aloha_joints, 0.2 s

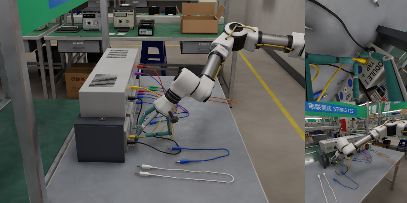R joints 109 13 -117 85 63 -57 86, 834 18 815, 58 0 -82, 82 0 58, 25, tips 0 -16 168, 18 10 200, -18 9 199. Torso joints 222. Base. Camera 736 1152 1460, 4 -92 -40, -100 -4 0
[1.898, 0.235, -2.050, 1.477, 1.098, -0.997, 1.501, 0.14, 0.000, -0.016, 0.168, 0.018, 0.010, 0.200, -0.018, 0.009, 0.199, 0.222, 0.000, 0.000, 0.000]

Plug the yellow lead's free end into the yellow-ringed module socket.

[1.898, 0.235, -2.050, 1.477, 1.098, -0.996, 1.500, 0.05, 0.000, -0.016, 0.168, 0.006, 0.004, 0.196, -0.006, 0.003, 0.195, 0.222, 0.000, 0.000, 0.000]
